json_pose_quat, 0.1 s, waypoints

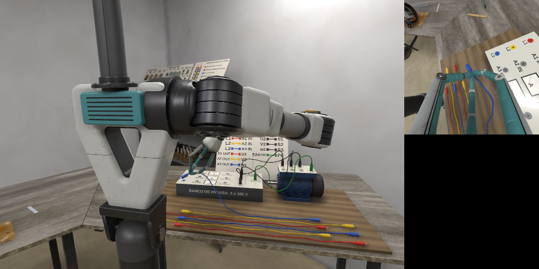R 514 20 1072, -8 61 -79, 63 -59 -51, 0, tips 0 0 197, 4 4 201, -5 4 201. Base. Camera -462 -307 1461, 94 26 -21, 26 -97 -3
{"arm": {"position": [0.514, 0.020, 1.072], "rotation": [0.314, -0.888, -0.329, -0.073], "gripper": 0.000, "thumb": [0.000, 0.000, 0.197], "index": [0.004, 0.004, 0.201], "middle": [-0.005, 0.004, 0.201]}, "base": [0.000, 0.000, 0.000]}

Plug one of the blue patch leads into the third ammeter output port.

{"arm": {"position": [0.534, -0.012, 1.094], "rotation": [0.246, -0.849, -0.455, -0.109], "gripper": 0.061, "thumb": [0.000, 0.026, 0.185], "index": [-0.037, -0.021, 0.175], "middle": [0.036, -0.020, 0.176]}, "base": [0.000, -0.001, 0.000]}
